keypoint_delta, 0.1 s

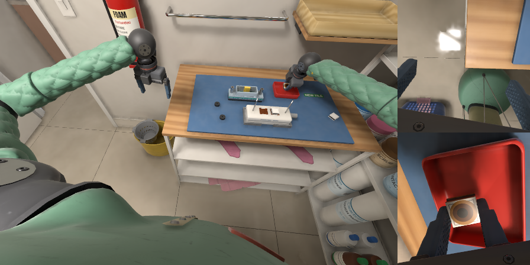R 503 638 766, 4 93 38, -9 38 -92, 33. L -186 497 552, 0 100 0, 96 0 -29, 110. Base. Camera 694, 0 82 57, 100 0 0

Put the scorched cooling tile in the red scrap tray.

R501502514497519465498502471 L500500500 B500500500
